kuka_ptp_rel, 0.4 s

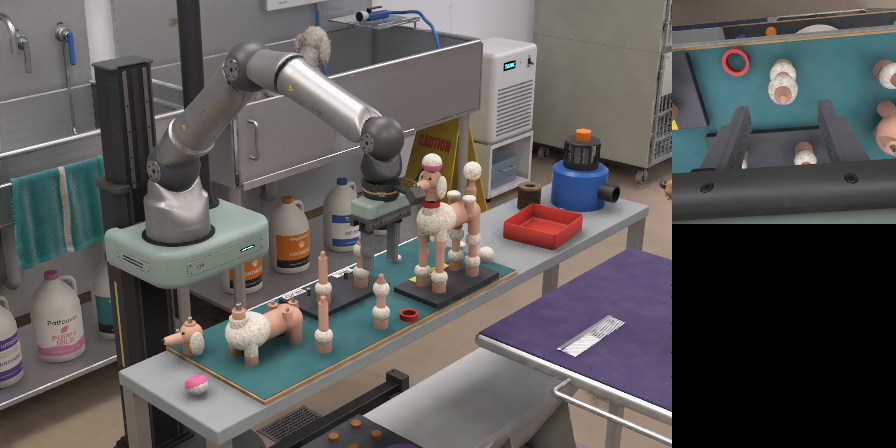R joints 0 41 -3 66 2 73 -3, 670 -20 146, -1 0 -100, 0 -100 0, 54. Torso joints 484. Base. Camera 1759 -1241 867, -65 66 -37, 72 70 -1

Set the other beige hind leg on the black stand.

PTP_REL {A1 0.08, A2 0.63, A3 0.01, A4 -0.34, A5 0.02, A6 -0.27, A7 -0.06}
